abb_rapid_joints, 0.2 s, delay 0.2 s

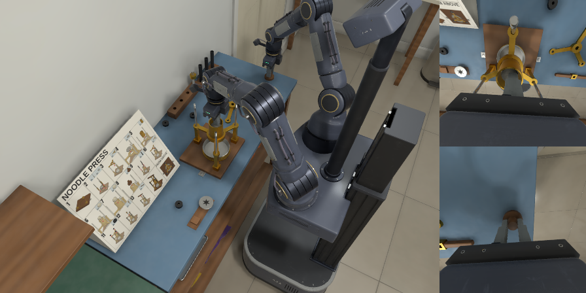R joints 13 34 -25 98 -5 40 -30, 419 -437 833, 0 0 -100, 0 -100 0, 20. L joints -31 28 -6 99 -17 63 34, 427 72 994, 0 0 -100, -1 -100 0, 0. Torso joints 498. Base. Camera -28 857 2077, 29 -51 -81, -87 -48 -1
T_ROB_R: MoveAbsJ [13.5,34.1,-24.7,97.7,-4.7,39.7,-29.9], vmax, fine, tool0;
T_ROB_R: g_MoveTo 20.3;
T_ROB_L: MoveAbsJ [-30.6,27.5,-6.1,99.1,-17.1,63.3,33.7], vmax, fine, tool0;
T_ROB_L: g_MoveTo 0.0;
Set_torso [498.4];
Set_base [0.0,0.0,0.0];

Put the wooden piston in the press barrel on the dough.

T_ROB_R: g_MoveTo 0.4;
T_ROB_L: MoveAbsJ [-30.6,25.8,-6.0,97.6,-16.9,66.4,32.8], vmax, fine, tool0;
T_ROB_L: g_MoveTo 0.2;
